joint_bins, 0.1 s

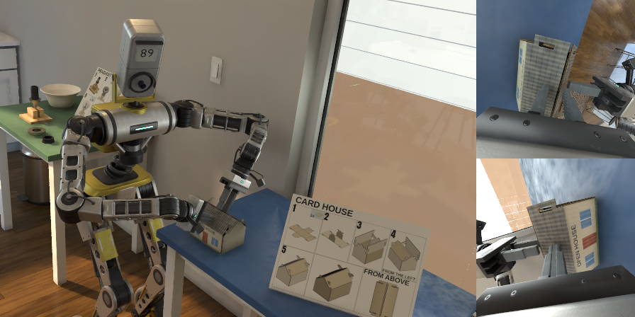R joints 58 32 -67 92 -70 50 -145, 454 41 887, -4 88 -47, 2 -47 -88, 0. L joints 86 49 -88 103 -75 64 -127, 450 103 908, 3 -52 -86, 5 -85 52, 28. Torso joints 351. Base. Camera 1526 -984 1747, -63 67 -39, 69 72 11

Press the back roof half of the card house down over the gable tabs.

128 128 128 128 128 128 128 0 128 128 128 128 128 128 128 64 128 128 128 128
